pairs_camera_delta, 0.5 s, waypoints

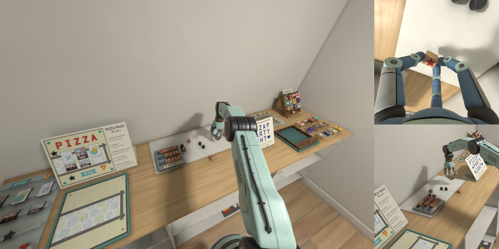R 224 86 966, -1 78 62, -37 -58 73, 20, tips 0 -35 146, 8 5 146, -8 5 145. Base. Camera 736, 0 -79 -62

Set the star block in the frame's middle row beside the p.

position x=-183 y=+39 z=-64 rotation rx=-0.1 ry=+0.0 rz=+0.0 grip=-14 thumb thumb_x=+0 thumb_y=+9 thumb_z=-3 index index_x=-1 index_y=-5 index_z=-2 middle middle_x=+2 middle_y=-6 middle_z=-3 | base forward=+0 left=+0 turn_left=+0.0
